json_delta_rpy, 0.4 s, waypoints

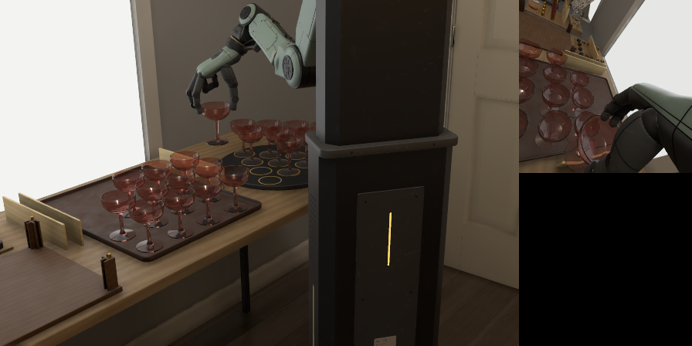R 579 209 1030, 0 1 -100, 2 100 1, 75, tips 20 7 149, 31 101 150, 8 101 150, -13 51 67. Camera -1223 453 1509, 92 -19 -35, -21 -98 -3

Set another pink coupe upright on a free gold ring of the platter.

{"arm": {"position": {"x": 62.7, "y": -119.3, "z": -79.0}, "rotation": {"roll": -0.6, "pitch": -0.2, "yaw": 5.7}, "grip": 0.52, "thumb": {"thumb_x": 0.1, "thumb_y": 12.2, "thumb_z": 0.0}, "index": {"index_x": -0.6, "index_y": -7.1, "index_z": -0.1}, "middle": {"middle_x": 0.0, "middle_y": -6.4, "middle_z": -0.9}, "ring": {"ring_x": 0.0, "ring_y": -0.8, "ring_z": 0.5}}}
